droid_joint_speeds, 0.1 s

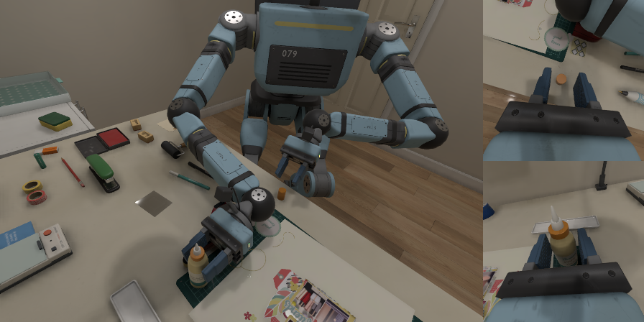R joints 61 21 -69 63 -21 -78 -87, 857 -301 64, 75 -65 -14, -65 -76 0, 46. L joints 62 14 -78 100 23 -64 -126, 605 -102 70, 65 -45 -61, -56 -83 0, 40. Torso joints 149. Camera 1094 -244 493, -79 2 -61, -2 100 6

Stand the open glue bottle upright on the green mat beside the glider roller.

[0.00, 0.00, 0.00, -0.01, 0.00, 0.01, 0.00, 0.29, 0.00, 0.00, 0.00, -0.01, 0.00, 0.00, 0.00, 0.57, 0.000]
